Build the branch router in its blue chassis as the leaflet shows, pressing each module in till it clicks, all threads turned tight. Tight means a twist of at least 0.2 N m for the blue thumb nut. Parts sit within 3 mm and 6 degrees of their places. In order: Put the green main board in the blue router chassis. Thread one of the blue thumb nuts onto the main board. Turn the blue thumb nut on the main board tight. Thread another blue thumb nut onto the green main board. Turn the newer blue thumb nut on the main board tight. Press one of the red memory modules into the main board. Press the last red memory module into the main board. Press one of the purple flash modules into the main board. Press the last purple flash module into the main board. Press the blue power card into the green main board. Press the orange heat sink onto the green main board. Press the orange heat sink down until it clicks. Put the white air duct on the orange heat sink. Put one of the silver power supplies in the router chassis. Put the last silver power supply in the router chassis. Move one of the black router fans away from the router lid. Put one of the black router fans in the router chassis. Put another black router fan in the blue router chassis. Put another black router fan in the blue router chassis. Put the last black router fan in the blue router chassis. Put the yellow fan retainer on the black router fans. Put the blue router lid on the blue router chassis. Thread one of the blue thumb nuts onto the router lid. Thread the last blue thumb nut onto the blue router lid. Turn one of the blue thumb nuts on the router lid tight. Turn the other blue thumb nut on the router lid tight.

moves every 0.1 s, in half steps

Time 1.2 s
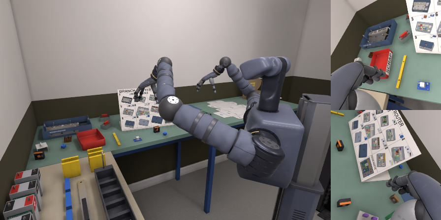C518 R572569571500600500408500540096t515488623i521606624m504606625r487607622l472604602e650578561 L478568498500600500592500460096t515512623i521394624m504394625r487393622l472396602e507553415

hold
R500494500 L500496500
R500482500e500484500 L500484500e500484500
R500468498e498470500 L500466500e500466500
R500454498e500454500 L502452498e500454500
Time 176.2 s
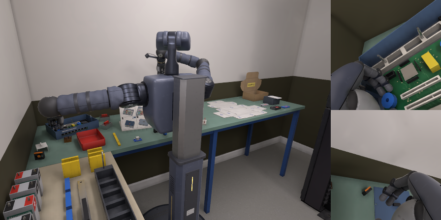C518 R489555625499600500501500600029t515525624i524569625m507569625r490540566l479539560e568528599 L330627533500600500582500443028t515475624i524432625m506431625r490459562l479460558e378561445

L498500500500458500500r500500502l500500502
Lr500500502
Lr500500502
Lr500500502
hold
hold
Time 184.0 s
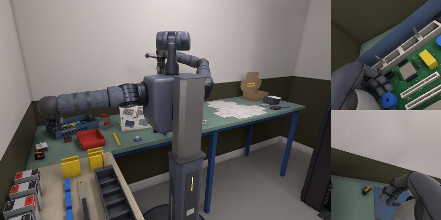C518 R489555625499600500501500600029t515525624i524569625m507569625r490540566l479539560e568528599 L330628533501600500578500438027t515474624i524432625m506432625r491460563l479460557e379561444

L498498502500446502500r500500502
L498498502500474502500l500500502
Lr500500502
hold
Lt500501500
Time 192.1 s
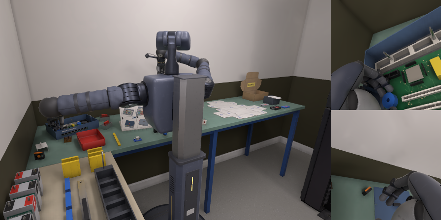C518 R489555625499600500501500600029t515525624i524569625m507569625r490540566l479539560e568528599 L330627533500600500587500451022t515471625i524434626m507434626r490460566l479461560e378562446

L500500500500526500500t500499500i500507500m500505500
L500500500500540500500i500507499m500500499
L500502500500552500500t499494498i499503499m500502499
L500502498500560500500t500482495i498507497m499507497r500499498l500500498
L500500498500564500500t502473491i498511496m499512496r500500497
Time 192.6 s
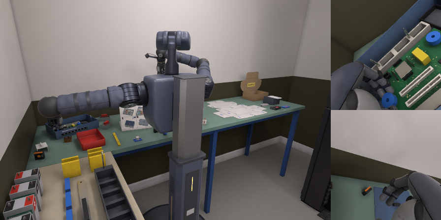C518 R490555625499600500501500600029t515525624i524569625m507569625r490540566l479539560e568528599 L330628533500600499558499419018t516469625i524437626m506435625r490460565l478461559e379561444

L498500500500566500500t503469488i498515495m499515494r500500497l501500497
L498500500500568500500r500500497e495506518
L498500500502570498500t502470488r500500497l501499498
L498500502502572498500t501471488r500500497l501500498
L498500502500582500500r500500497l500500498
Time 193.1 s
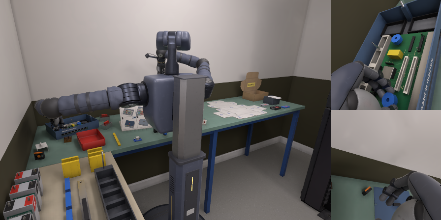C518 R490555625499600500501500600029t515525624i524569625m507569625r490540566l479539560e568528599 L330628533500600500498500400016t517469625i525438626m506437625r491460561l479460555e377564449

L500498502500590500500
L500498502500566500500t500471488r500499497l500500498e493516570
L500498502500528500500
L502498502500506500500l500499498
hold
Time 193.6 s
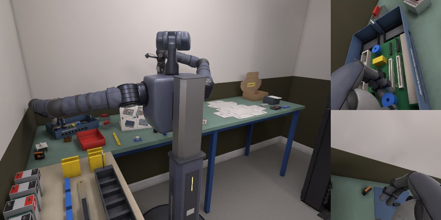C518 R489555625499600500501500600029t515525624i524569625m507569625r490540566l479539560e568528599 L330628533500600500461500408016t517469625i525438626m506437625r491459557l479460552e376568461

Lt500475490i497512495m500512495r499499499
L500498502500496500500t500489497i499505498m500505498
L500498502500488500500t500501500i500499500m500499500r500500501l500501501
L500498502500474500500t500501500i500498500m500498500r501501501
L500500500500460500500t500502500i500497500m500497500
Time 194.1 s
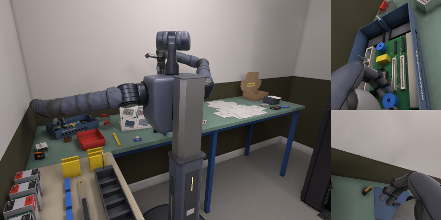C518 R489555625499600500501500600029t515525624i524569625m507569625r490540566l479539560e568528599 L330627533500600500474500403022t516472625i525436625m506435625r491460558l478460553e376567459

L500500500500444500500t500502500i500496500m500496500
L502500500500430500500t500504499i500494500m500496500r500500502l501500502
L502500498500424500500t499503499m500498500r499500504l501501503
L502500498500428500500i499498500r499501504l500500505
L500500500500432500500t499500500
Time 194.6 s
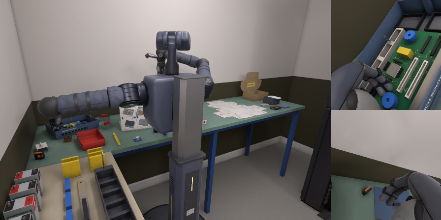C518 R490555625499600500501500600029t515525624i524569625m507569625r490540566l479539560e568528599 L330627533500600499536500407030t515476624i524430625m506431625r490460562l479461557e378562445

L500500502500432498500i499501500r500500502l500500503
L500500500500432498500r500500502
L500500500500430500500r500500502
L500500500500428502500r500500502
L500498502500440502500l500500501
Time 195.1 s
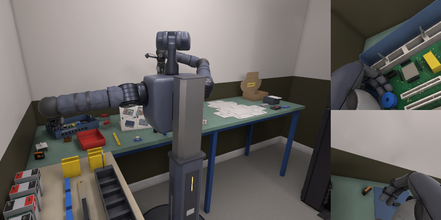C518 R489555625499600500501500600029t515525624i524569625m507569625r490540566l479539560e568528599 L330628533500600500584500445029t515475624i523431625m506431625r490461565l479461559e378561445

L498498502502466502500
Lr500499501
hold
L500500498
hold
Lt500497500i500503500m500503500
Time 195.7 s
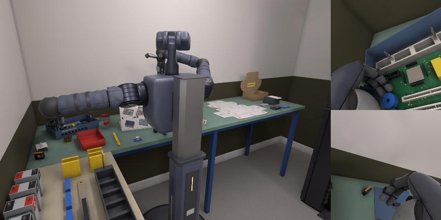C518 R489555625499600500501500600029t515525624i524569625m507569625r490540566l479539560e568528599 L330628533500600500588500453029t515475624i523431625m506431625r490460566l478461560e378562446

L500500500500506500500t500495500i500505500m500505500
L500500500500514500500t500495500i500505500m500505500
L500500498500528500500t499500500i500505500m500505500
L500500500500542500500t500501500i500505500m500505500
L500500500498554498500t500495499i500503499m500502499
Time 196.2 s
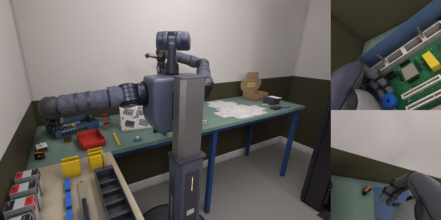C518 R489555625499600500501500600029t515525624i524569625m507569625r490540566l479539560e568528599 L330628533500600500574500433021t515474625i524437626m506438626r490460566l478461560e379561444

L502500500498562498500t501483496i499507498m500506497r500500498l501500498
L502500500500566500500t502474491i498512495m500511494r500500497l501500497
L500500500500566500500t503474490i498516494m500514493r500500497
L500500502500568500500t503473490i498517494m499515494r500500497l501500497e493504522
L502498502500570500500t502481494i498512496m499510496r500500497
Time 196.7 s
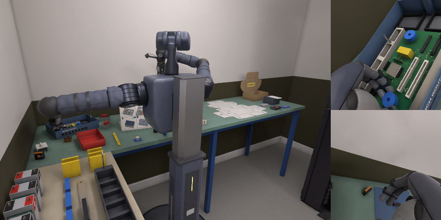C518 R489555625499600500501500600029t515525624i524569625m507569625r490540566l479539560e568528599 L330628533500600499523499403017t515470624i525437625m506438625r491460561l479461556e378561446

L502498502500572500500t502479493i497513496m499510496r500500497l501500498
L502498500502584500500t502481494i497511497m500509497r500500497l500500498
L502498500502590500500l500500498
L502498500500562500500t502479493i498513496m500510496r499499498l500500498
L502498500500524500500l500499498
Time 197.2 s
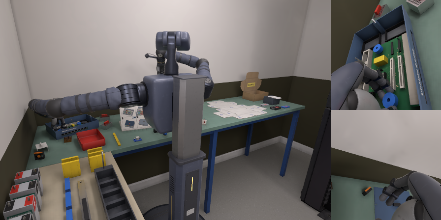C518 R489555625499600500501500600029t515525624i524569625m507569625r490540566l479539560e568528599 L330628533500600500461500408017t515470624i523437626m506439625r490460558l479461553e376567461

Lt502476491i498513495m500510495
Lt502477492i498513496r500499499
Lt502482494i499510497m500508496l500499499
L502498500498494500500t501493498i500504499m500503499l501500500
L502498500500486500500t500501500i500499500m500499500r500501501l500500501
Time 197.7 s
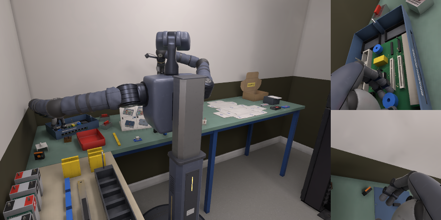C518 R489555625499600500501500600029t515525624i524569625m507569625r490540566l479539560e568528599 L330628533500600500464500407019t515471624i524437626m506438625r490459557l479460552e376567461

L502500500500474500500t500502500i500498500m500498500l500501501
L502500498500460500500t500502500i500496500m500497500
L500500498500442500500t501503500i500495500m500496500
L500500500500428500500t501503500i500494500m500495500r500500503l500500502
L500500500500424500500t500501500l500500503
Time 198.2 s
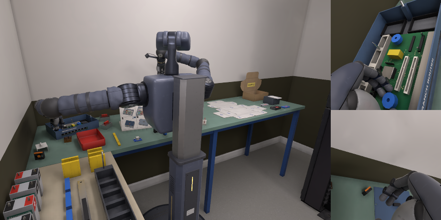C518 R489555625499600500501500600029t515525624i524569625m507569625r490540566l479539560e568528599 L330628533500600499512499401029t515476625i524431625m506432625r490460559l478460554e377564450

L500500500500428500500i500499500m500498500r500501504
L500498500500432500500r500499504
L502498500500434500500i500501500r500499504l501500502
L502500500500432500500r500499504
L500500500500428500500r500500502
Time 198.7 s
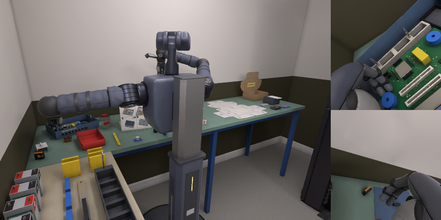C518 R489555625499600500501500600029t515525624i524569625m507569625r490540566l479539560e568528599 L330628533501600499568499427029t515475625i524431625m506431626r490460565l479461557e379560444

L498500502500426500500r500500501l500500502
L498498502502442502500
L498498500502472502500
L500500500500492500500l500500501
hold
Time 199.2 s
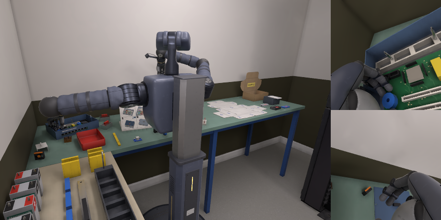C518 R489555625499600500501500600029t515525624i524569625m507569625r490540566l479539560e568528599 L330628533500600500588500453029t515475625i524431625m506431626r490460566l478461559e378562446

hold
L498500500500508500500t500494500i500505500m500505500
L500500500500516500500
L500500498500528500500i500505500m500505500
L500500498500542500500t500501500i500505500
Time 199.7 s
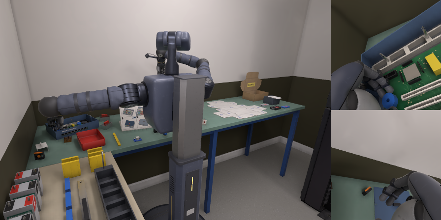C518 R489555625499600500501500600029t515525624i524569625m507569625r490540566l479539560e568528599 L330628533500600500580500440021t516472625i524436626m506435626r490460566l478461559e378561445

L500500500500554500500t500498499i500501499
L500500500500562500500t500488496i499505498m500506497r500500499l500500499
L500500500500566500500t501477492i498510496m500510495r500500498l501500497
L498500500500568500500t502472489i498514495m500514493r500500497
L500498500500568500500
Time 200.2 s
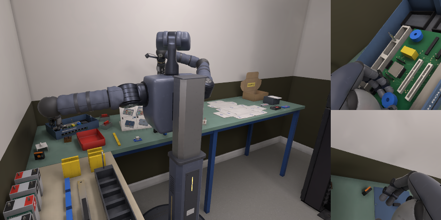C518 R489555625499600500501500600029t515525624i524569625m507569625r490540566l479539560e568528599 L330628533500600499534499406017t516469624i524437625m506436625r491460563l479461557e378561445

L500498500500568500500i498513496m499513495r500500497l500500498
L500498502500574500500r500500497l500500498
L500498502500586500500t500476491i498511496m499512495l500499498
L500498502500588500500t500474490i498513496m500513494r499500497l501499498
L500498502500558498500l500499498
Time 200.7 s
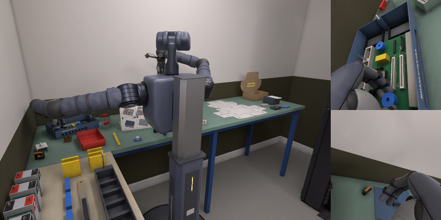C518 R489555625499600500501500600029t515525624i524569625m507569625r490540566l479539560e568528599 L330628533500600500465500406017t517469624i524437625m506437625r490460559l479460554e376568458

L502498502500522498500r500499498l500499498e498500528
Lt500473490l500499498
hold
Lt499481493i499509497m500509496r499499499
Lt499481494i499508497
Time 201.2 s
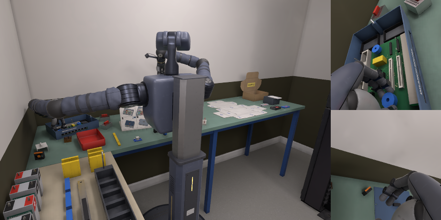C518 R489555625499600500501500600029t515525624i524569625m507569625r490540566l479539560e568528599 L330628533500600500461500408017t516470624i524438625m506437625r490459557l479459551e376568462

Lt499480493i498509497r499499499
L500498500500498500500t500489497i499504499m500505498
L500498500500492500500t501500500i500500501m499500500r501500500
L500498502500478500500t501501500i500498500m500499500
L500498500500464500500t501502500i500497500m500497500
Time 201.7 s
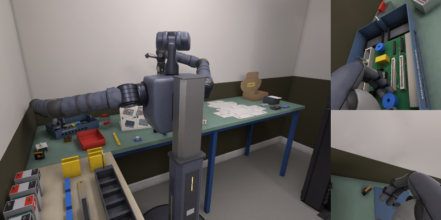C518 R489555625499600500501500600029t515525624i524569625m507569625r490540566l479539560e568528599 L330628533500600500472500404022t516473624i524436625m506436625r491459557l479459551e376568460

L500500500500448502500t500502500i500496500m500496500
L500500498500434502500i500497500m500497500
L502500498500426500500t500502500i500497500
L502502498500426500500r500501502l500501501
L500500500500430500500r499501504l500501503
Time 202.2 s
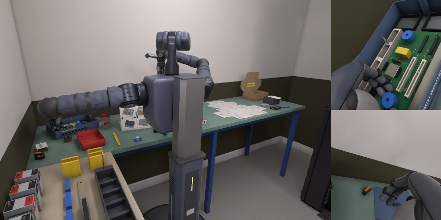C518 R489555625499600500501500600029t515525624i524569625m507569625r490540566l479539560e568528599 L330628533500600499532499405027t516475624i524432625m506432625r491459558l478459552e378562446

L500498502502432500500m500499500l500501503
L500498502502432500500t499500500r499500506l501502504
L500500500500430500500l500501505
L500500500500428500500r500500504
L500500502500434500500
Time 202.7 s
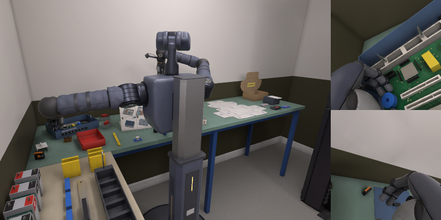C518 R489555625499600500501500600029t515525624i524569625m507569625r490540566l479539560e568528599 L330628533500600500582500443028t515475624i524432625m506431625r490460565l478461558e378561445

L498498500500460500500r500500502l501500501
L498500500500486500500l501500501
hold
L500500498
Lt500495500i500505500m500505500
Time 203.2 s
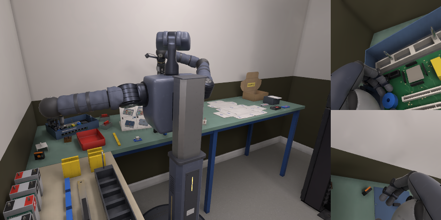C518 R489555625499600500501500600029t515525624i524569625m507569625r490540566l479539560e568528599 L330628533500600500588500453028t515475624i524432625m506431625r490460566l479461559e378562446

L500500500500506500500
L500500500500516500500t500495500i500505500m500505500
L500500500500530500500t500500499i500505500m500505500
L500500500500544500500t500499500i500501500m500501500
L500500500500556500500t500487497i499506498m500505498r500500498l500500499
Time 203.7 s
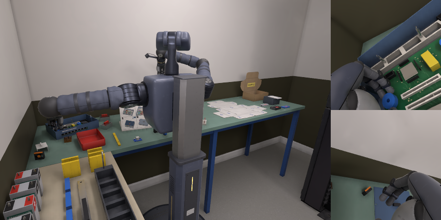C518 R489555625499600500501500600029t515525624i524569625m507569625r490540566l479539560e568528599 L330628533500600499573499432021t515473625i524437626m506437626r490460566l479461559e378561445

L502500498500562500500t502476492i498510496m500509495r500500497l500500497
L500500500500566500500t502471489i497515495m500512494r500500497
L500500502500568500500t502474490m500513494r500500497l501500497
L500498502500568500500t502477492m500511496r500500497e492504524
L500498500500568500500t502476491m499511495r500500497l501499498
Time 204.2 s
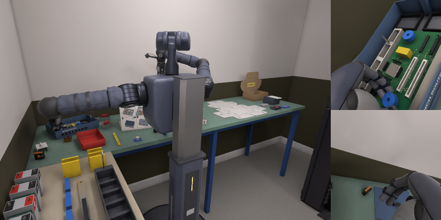C518 R489555625499600500501500600029t515525624i524569625m507569625r490540566l479539560e568528599 L330628533500600499521499402017t515470624i524436626m506438625r490460561l479461555e378562446

L502498502500574500500t501481494i498512496m499508497r500500497l500499498
L502500500500586500500l500500498
L502498500502586500500r500499497l500500498
L502498502502556500500l500499498
Li499512496l500499498
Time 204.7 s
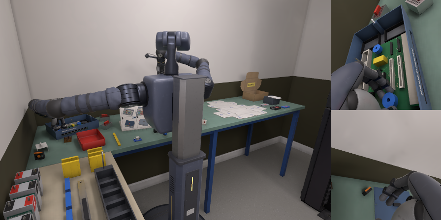C518 R489555625499600500501500600029t515525624i524569625m507569625r490540566l479539560e568528599 L330628533500600500461500408018t515470624i523437625m505438625r490460557l478459552e376568461

L502498500t501477492i499513496m500509496r500499499
Lt502475491i498514496m500510496r500498499l500499499
Lt501484495i498509497m500506497r500499499
L502498500500494500500t501496499i499502499m500502499r500501500
L502498500500484500500t500501500i500499500m500499500l500501501
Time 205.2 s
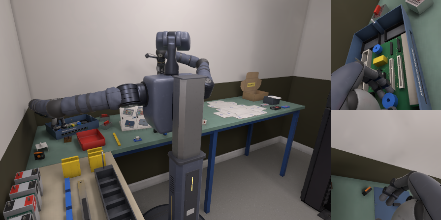C518 R489555625499600500501500600029t515525624i524569625m507569625r490540566l479539560e568528599 L330628533500600500464500407019t514472624i524437625m505438625r490459556l478458551e376568461

L500498500500468500500t501502500i500497500m500498500r500501501
L500500500500454500500t501503500i500496500m500497500
L500500498500440500500t501503500i500495500m500496500
L500500498498428500500i500496500
L500502498500424500500i500497500
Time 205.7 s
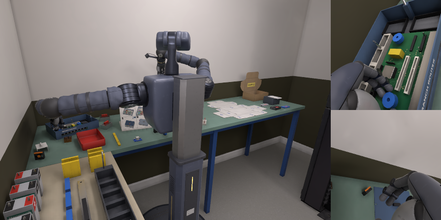C518 R489555625499600500501500600029t515525624i524569625m507569625r490540566l479539560e568528599 L330628533500600499515499401028t515476625i524432625m505433625r490460557l478459552e377564449

L502500500502428500500i500499500m500499500r500500502l501501503
L502500500500432500500t500499500m501499500r500500506
L502500502500434500500
L500498502500432500500r500501503l500500502
L498498500500428500500r500500502
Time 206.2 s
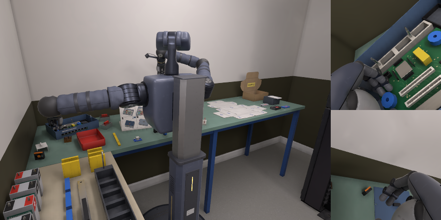C518 R489555625499600500501500600029t515525624i524569625m507569625r490540566l479539560e568528599 L330628533500600499570499429028t515475625i524431625m506432625r490460563l478460556e379561444

L498498502502428500500r500500502l500500502
L498500500502448502500r500500502
L500500500500476502500r500500502l500500502
hold
Ll500500502
Lt500498500i500502500m500501500l501501502
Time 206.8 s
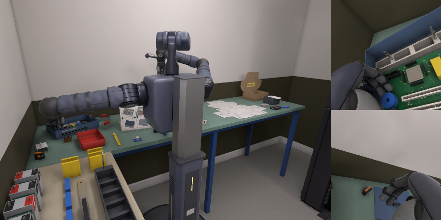C518 R489555625499600500501500600029t515525624i524569625m507569625r490540566l479539560e568528599 L330628533500600500588500453028t515475625i524431625m506432625r490460566l478460559e378562446

L500498500500504498500t500494500i500505500m500505500
L498498500500512500500
L498500500500526500500t500495500i500505500m500505500
L500500500500538500500t500500499i500505500m500505500
L500500498500550500500t500496499i500501500m500501500
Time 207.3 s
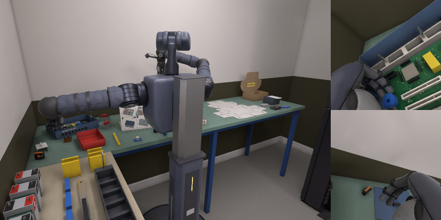C518 R489555625499600500501500600029t515525624i524569625m507569625r490540566l479539560e568528599 L330627533500600500576500435021t516472625i524436626m506437626r491460566l479461560e378561445

L502502498500560498500t500484495i499506498m500506497r500499498l500499498
L502502498500566498500t502474491i498510496m500510495r500500497l500500497
L500502502500568500500t502472489i497515494m499514493r500500497
L500500502500568500500t501479493i498512496m499512495r499500497l501500497e495502518
L500500502500568500500r499500497
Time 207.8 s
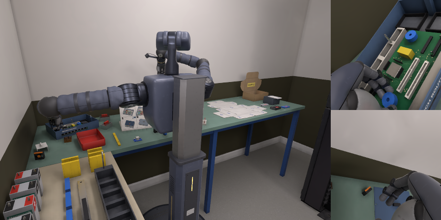C518 R489555625499600500501500600029t515525624i524569625m507569625r490540566l479539560e568528599 L330628533500600499526499403017t516469624i524436625m505437625r490460561l479461556e378561445

L500500502500570500500t501481494i499510497m500510496r500500497l501499498
L500498502500582500500t501478492i498510497r500499497l500500498
L500500502500592500500t501475490i498512496m500512495l500500498
L502500502502570500500t501473489i498514495r500499498l500500498
Li498514495r500499498l500499498
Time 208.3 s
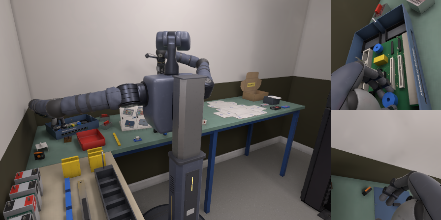C518 R489555625499600500501500600029t515525624i524569625m507569625r490540566l479539560e568528599 L330628533500600500462500408017t516469624i524437625m505438625r490459558l479460553e376567461

L502498502500508500500
Lr499499499
hold
Lt501476491i498512496l500499499
L502498502500494500500t500489497i499505499m500505498
L502498502500488500500t500501500i500499500m500499500r501500500l500501500
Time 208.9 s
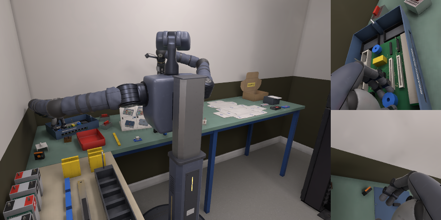C518 R489555625499600500501500600029t515525624i524569625m507569625r490540566l479539560e568528599 L330628533500600500462500407017t516469624i525437625m505437625r490458556l478459551e376568461

L502498500500476500500t500501500i500498500m500498500l500501501
L502500500500462500500t500502500i500497500m500497500
L502500500500446500500t501502500i500496500m500496500
L500500500498432500500
L500500498498424500500t501501499
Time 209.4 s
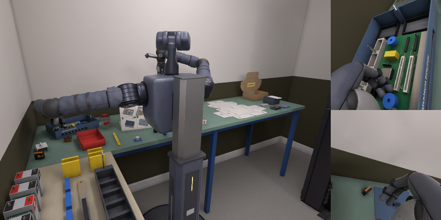C518 R489555625499600500501500600029t515525624i524569625m507569625r490540566l479539560e568528599 L330628533500600499502499400026t515474625i525432625m505433625r491458557l478460552e377564450

L502500498500426500500t501501499i500500499
L502500500502430500500i500501500r500501502l501500501
L500500502502432500500t500501500i499500500m501499500r499501504l500500503
L500500500500432500500t499500501l501501503
L500500500500430500500t499500501r500501506
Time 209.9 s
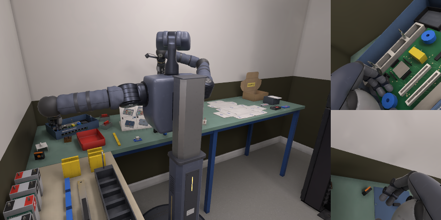C518 R489555625499600500501500600029t515525624i524569625m507569625r490540566l479539560e568528599 L330628533500600500562499421028t516475624i524432625m506432625r490459560l478460555e379561444

L500500500500428500500l501502503
L498498502500438500500r500500504
L498498500500464502500l500500502
Lr500500502l500500501
Lr500500501l500500501
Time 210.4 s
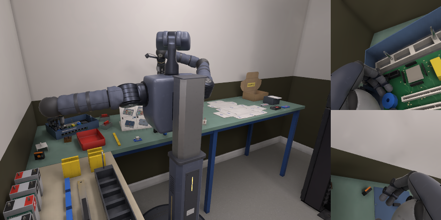C518 R489555625499600500501500600029t515525624i524569625m507569625r490540566l479539560e568528599 L330628533500600500588500453028t515475625i524432625m506431625r490460565l479462558e378562447

Ll500500501
L500500500500502500500t500494500i500504500m500505500l500499502
L500500502500508500500
L498498500500520500500m500505500
L498498498500534500500t500500499i500504501m501500500
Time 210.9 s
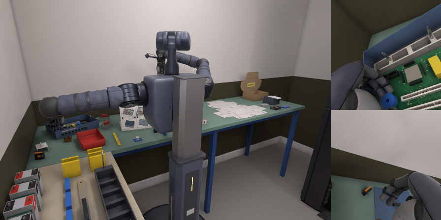C518 R489555625499600500501500600029t515525624i524569625m507569625r490540566l479539560e568528599 L330628533500600500585500447021t515472625i524436625m506435626r490460566l478461560e378562446

L500500498500546498500i500504500
L500500500500556498500i500505500m500499500
L500500500500564500500t500490498i499504498m499505498l501500499
L500500498500566500500t501479494i498508496m499510496r500499498l501500497
L498500498500566500500t502470489i498513494m499514494r500500497
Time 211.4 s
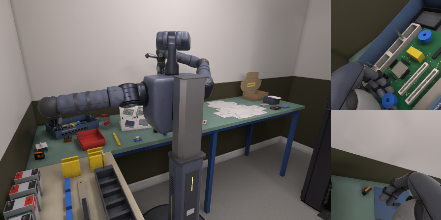C518 R490555625499600500501500600029t515525624i524569625m507569625r490540566l479539560e568528599 L330628533500600499548499412018t516470624i524437625m506436625r490460565l479461559e379561444

L498500500502568500500i498514495r500500497
L498498502502570500500t501473490r500500497l501500497
L498498502500576500500r500500497
L498498502500588500500
L500498502500582498500r500500497l500500498e490522586
